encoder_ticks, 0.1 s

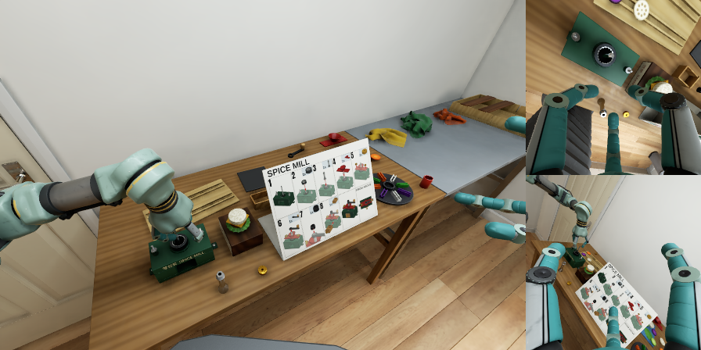R joints 20 45 39 125 -91 101 -143, 361 -290 462, 44 90 -7, 90 -43 10, 142, tips 0 -82 147, 71 41 147, -71 41 147. L joints 73 51 -72 128 -150 119 35, 446 230 196, 25 1 -97, 97 5 25, 50, tips 0 33 147, 29 -16 146, -28 -16 146. Torso joints 471. Base. Camera 109 6 667, 77 6 -63, 7 -100 0
2278,2555,2495,3473,1016,3195,422,142,0,-82,147,71,41,147,-71,41,147,2876,2633,1230,3506,340,3399,2448,50,0,33,147,29,-16,146,-28,-16,146,471,0,0,2048

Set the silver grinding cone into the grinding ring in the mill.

2278,2555,2494,3472,1015,3194,421,142,0,-82,147,71,41,147,-71,41,147,2865,2565,1177,3540,330,3389,2352,50,0,33,147,29,-17,146,-29,-17,146,471,0,0,2048
